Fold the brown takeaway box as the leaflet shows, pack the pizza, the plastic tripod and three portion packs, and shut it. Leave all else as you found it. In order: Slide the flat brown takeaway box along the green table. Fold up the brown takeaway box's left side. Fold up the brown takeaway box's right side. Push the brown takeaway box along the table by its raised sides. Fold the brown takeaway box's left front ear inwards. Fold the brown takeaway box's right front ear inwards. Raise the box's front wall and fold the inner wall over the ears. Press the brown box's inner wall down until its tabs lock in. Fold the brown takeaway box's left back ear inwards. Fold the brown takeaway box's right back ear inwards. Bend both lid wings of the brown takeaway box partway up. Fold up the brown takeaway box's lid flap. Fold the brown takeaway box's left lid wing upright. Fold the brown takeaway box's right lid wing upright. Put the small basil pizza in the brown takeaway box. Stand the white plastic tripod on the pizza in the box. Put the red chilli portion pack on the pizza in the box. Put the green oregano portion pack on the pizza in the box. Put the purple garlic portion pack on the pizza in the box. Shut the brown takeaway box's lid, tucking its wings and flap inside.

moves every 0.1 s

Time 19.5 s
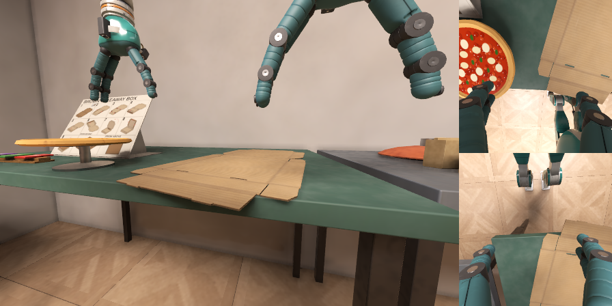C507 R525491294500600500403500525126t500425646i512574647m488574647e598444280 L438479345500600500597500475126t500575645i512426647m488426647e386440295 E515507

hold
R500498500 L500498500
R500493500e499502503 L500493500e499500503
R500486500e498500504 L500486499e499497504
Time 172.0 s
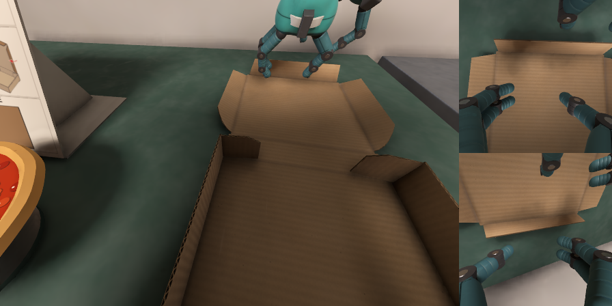C550 R554534363474591533405469511066t500457641i512540642m488540642e602462280 L529539343507593535598501480068t500545641i512460642m488460643e471450287 E500550

R532493481501501496500 L482476507499501495500
R532495479501502495500 L469491514498502494500
R528500473501502495500 L462498516498503493500e459494510
R524504466501501495500 L462498516498503493500e458496508
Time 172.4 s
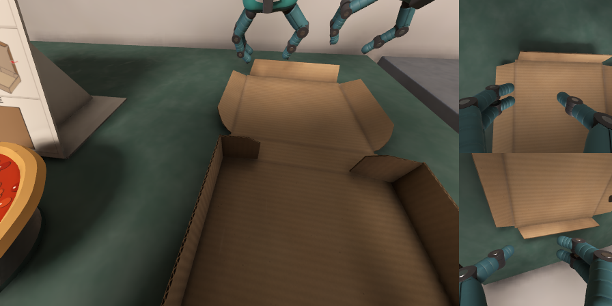C550 R567532352481591536404476512065t500458640i512540642m488540642e614457271 L515534349517593533597491476065t500542641i512460642m488460642e456443290 E500550

R523505462502501495500 L462498516498503493500e457502507
R521507463502501495500 L465500514498502494500e459507505
R513502478501501497500 L479498510500501496500e475504502
L493501503e492503500
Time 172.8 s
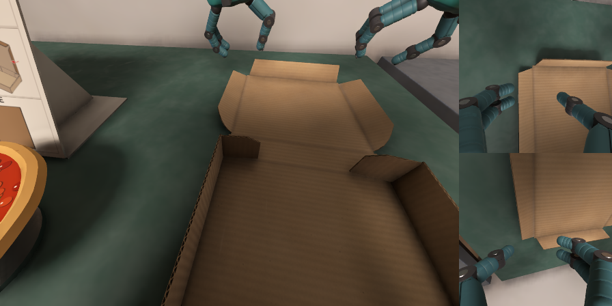C550 R574533340487591539403481513065t500458640i512540642m488540642e623453260 L504533354525592532595484474065t500542641i512460642m488460642e441444292 E500550

Le500502500
hold
L500503499499500500500
hold
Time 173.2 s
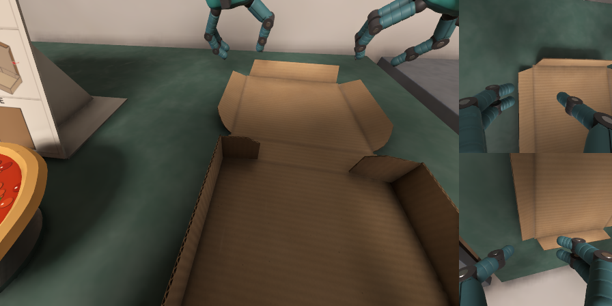C550 R574534340487591538403481513065t500458640i512540642m488540642e622453260 L504534353524592531595483474065t500542641i512460642m488460642e440445292 E500550

hold
R501501501
hold
hold
hold
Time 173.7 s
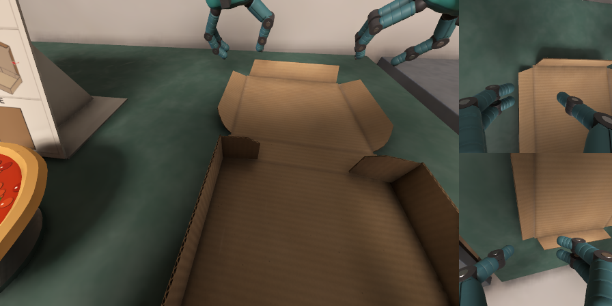C550 R574534340487591538403481513065t500458640i512540642m488540642e622453260 L504534354524592531595483474065t500542641i512460642m488460642e440445292 E500550

R498512500500500501500 L501511501500500499500
R497522501500499501500 L502521502499501498500
R497526501500499501500 L501526502499501497500
R497524502501499502500 L501523503500501497500
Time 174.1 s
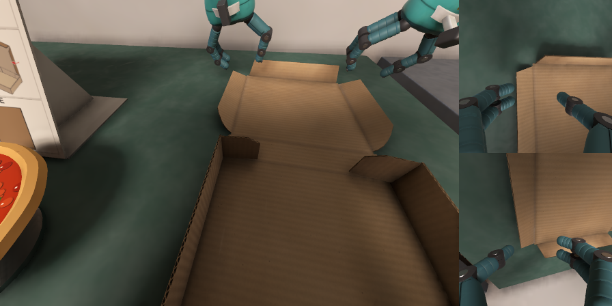C550 R573541341485591538403479512065t500458640i512540642m488540642e621457262 L504541354527591530594481473065t500542641i512460642m488460642e440451293 E500550

R498525501 L501523502500500497500
R497524501e495510508 L502523501
R493516503499501496500 L507517500500499503500
R489509504498502492500 L511510499501497508500
